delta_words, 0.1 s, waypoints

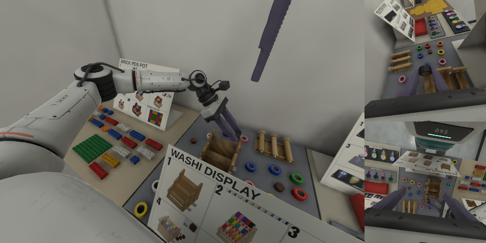R 178 60 160, 0 100 0, -86 0 51, 128. L 212 345 343, 63 70 -32, -52 9 -85, 41. Base. Camera 514, 0 63 77, 100 0 0

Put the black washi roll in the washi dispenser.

R left 1 down 1 L right 5 down 10 tipaway 0 close 4 B500500500
